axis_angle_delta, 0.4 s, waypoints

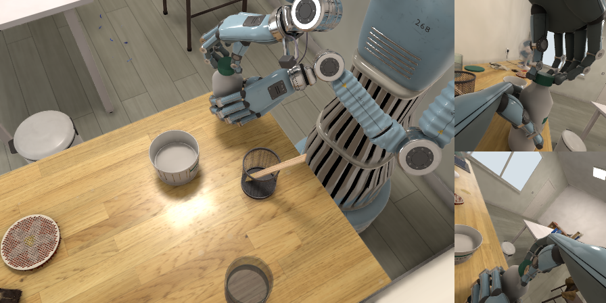R 493 -183 178, 0 0 -100, 41 -91 1, 35, tips 17 64 127, 26 114 128, 6 116 127, -11 106 122, -28 109 106. L 490 -186 73, 7 -81 -58, -100 -9 0, 71, tips 15 -42 129, 25 -129 128, 6 -132 127, -11 -129 122, -27 -128 106. Camera 892 274 806, -34 -39 -86, -76 65 1

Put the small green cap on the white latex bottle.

right position: 0.1 -0.1 -0.1; rotation: 0.03 0.01 -1.00 4.4; gripper: 2.0; thumb: 0.1 2.2 -0.4; index: -0.3 -1.9 -0.4; middle: 0.0 -1.2 -0.2; ring: 0.0 0.0 0.0; little: 0.0 0.0 0.0
left position: 0.0 0.0 0.0; rotation: 0.51 0.61 0.61 0.1; gripper: 5.6; thumb: 0.0 -1.4 0.1; index: -0.1 1.4 0.0; middle: 0.0 0.9 -0.1; ring: 0.0 0.3 0.0; little: 0.0 0.0 0.0
